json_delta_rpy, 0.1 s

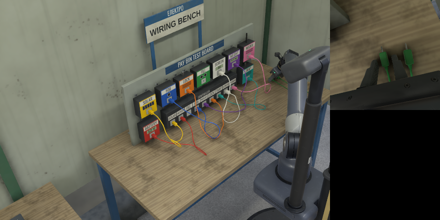R 585 -494 16, 50 -2 -86, -3 -100 1, 31. Base. Camera -602 1150 1242, 67 -46 -58, -62 -78 -8

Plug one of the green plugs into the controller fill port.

{"arm": {"position": {"x": 0.0, "y": -0.1, "z": 0.0}, "rotation": {"roll": 0.0, "pitch": -0.1, "yaw": 0.5}, "grip": 0.00}}
